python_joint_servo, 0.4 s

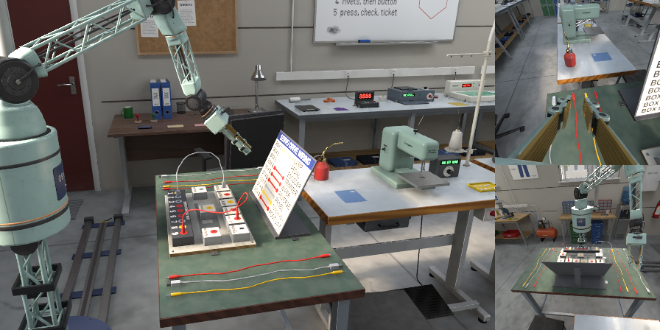R joints -36 63 99 -117 32 -14, 897 440 953, 68 -8 -73, -25 -96 -12, 31. Torso joints 346. Base. Camera 489 -1459 1556, 20 92 -34, 98 -21 0
arm.servo_j([-0.635, 1.097, 1.722, -2.047, 0.560, -0.245])
arm.gripper.move(0.031)
torso.move(0.346)
base.move(0.000, 0.000, 0.000)

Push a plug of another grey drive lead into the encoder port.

arm.servo_j([-0.674, 1.280, 1.549, -2.256, 0.759, -0.240])
